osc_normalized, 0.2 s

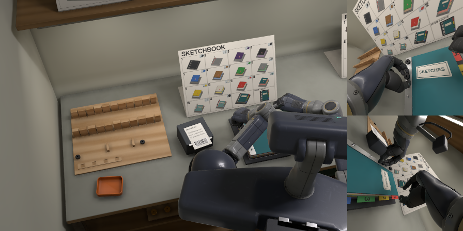R 659 27 97, 38 41 -83, 4 89 45, 9, tips 15 30 124, 15 64 126, 6 44 74, -10 40 66, -21 39 60. L 576 152 62, 0 0 -100, -65 -76 -1, 22, tips 15 -29 124, 23 -66 126, 6 -65 125, -10 -40 66, -21 -39 59. Base. Camera -494 141 1422, 61 18 -77, 23 -97 -4

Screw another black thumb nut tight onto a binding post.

[0.000, 0.000, 0.000, 0.000, 0.000, 0.000, 0.81, 0.000, 0.000, 0.000, 0.000, 0.000, 0.000, 0.000, 0.000, 0.000, 0.000, 0.000, 0.000, 0.000, 0.000, 0.000, -0.001, 0.002, 0.001, 0.000, 0.000, -0.040, 0.71, -0.001, -0.026, 0.000, 0.000, 0.034, 0.000, 0.000, 0.026, 0.001, 0.000, 0.000, 0.000, 0.000, 0.000, 0.000, 0.000, 0.000, 0.000]
